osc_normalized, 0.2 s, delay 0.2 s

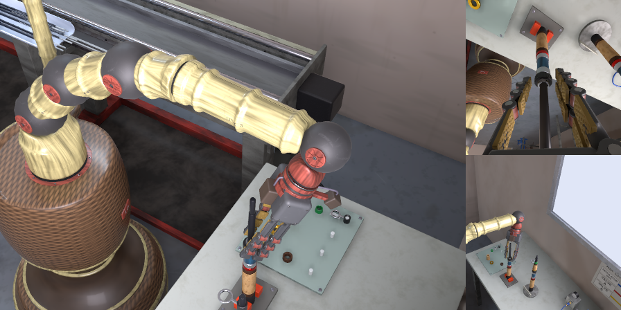R 629 -318 247, -38 -11 -92, 26 -97 1, 42. Camera 707 -913 1166, -13 65 -75, 98 20 0

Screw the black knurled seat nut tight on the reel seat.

[-0.007, 0.012, 0.002, 0.004, 0.003, 0.544, 0.36]
